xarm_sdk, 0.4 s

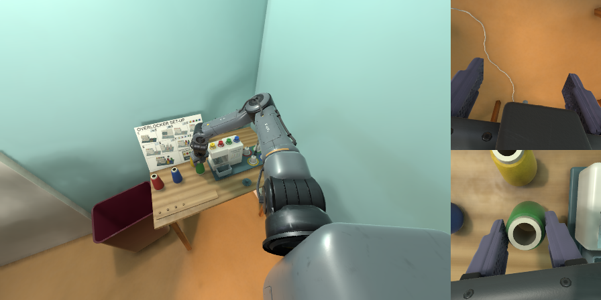R 369 -682 110, 21 -27 -94, -80 -60 0, 44. L 463 -6 9, 0 0 -100, 0 -100 0, 94. Base. Head -86 44. Camera 165 -82 802, 5 -72 -69, -100 -7 0
right.set_servo_cartesian([369.4, -682.0, 110.3, -179.9, -19.9, -53.0])
right.set_gripper_position(396)
left.set_servo_cartesian([462.7, -6.3, 9.1, -180.0, 0.0, 0.0])
left.set_gripper_position(850)
base.move(0.0, 0.0, 0.0)
head.move(-86.0, 43.8)

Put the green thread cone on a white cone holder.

right.set_servo_cartesian([369.4, -683.6, 205.7, -180.0, -20.0, -51.5])
right.set_gripper_position(306)
left.set_servo_cartesian([463.2, -7.1, 9.0, -180.0, 0.0, 0.0])
base.move(-0.1, 0.0, 0.0)
